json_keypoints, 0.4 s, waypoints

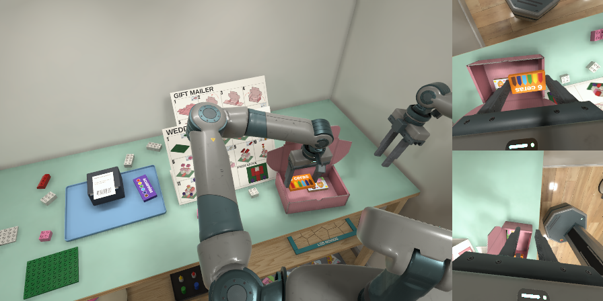R 648 -205 212, -8 25 -97, -96 -29 0, 41. L 587 61 121, 12 5 -99, -33 94 1, 94. Base. Camera -167 222 987, 71 10 -70, 13 -99 -1
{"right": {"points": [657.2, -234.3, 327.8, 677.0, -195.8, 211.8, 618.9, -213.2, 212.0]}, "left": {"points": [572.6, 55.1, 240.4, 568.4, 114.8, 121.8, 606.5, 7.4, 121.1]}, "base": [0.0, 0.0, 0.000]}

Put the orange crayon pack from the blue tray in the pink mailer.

{"right": {"points": [657.0, -234.8, 328.1, 676.9, -196.4, 212.1, 618.7, -213.8, 212.3]}, "left": {"points": [597.6, -41.8, 229.4, 598.5, 9.9, 110.5, 627.5, -83.7, 110.4]}}
